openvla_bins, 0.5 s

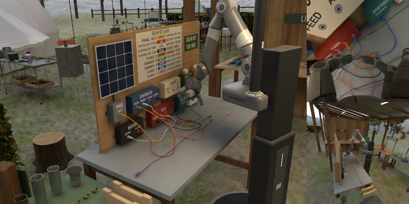R 226 -24 2042, -38 69 62, 92 20 34, 28, tips 0 -27 158, 30 124 157, 0 24 160, -30 125 157. Base. Camera 851, -4 -94 -33

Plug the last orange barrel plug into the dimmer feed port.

149 158 136 89 181 107 44 128 128 128 128 128 128 128 128 128 128 128 128 128 128 128
